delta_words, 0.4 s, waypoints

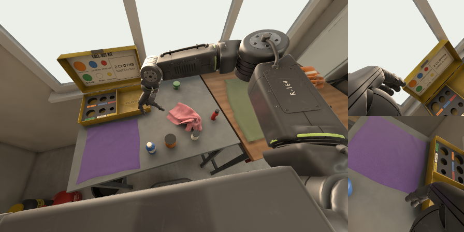R -95 430 313, 37 93 -9, -92 38 8, 81, tips 13 -11 103, 20 89 104, 6 90 105, -8 33 56, -18 33 50. L -407 29 264, 0 100 0, 15 0 -99, 81, tips 13 10 103, 18 -89 104, 3 -90 105, -11 -90 102, -24 -88 86. Base. Head -9 56. Camera 594, 0 83 55, 100 0 0

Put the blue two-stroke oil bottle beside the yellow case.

R left 19 down 48 near 112 tipnear 1 ccw 27 tipleft 19t500500500i500500500r500500501l500500500 L right 0 tipaway 0 B500500500
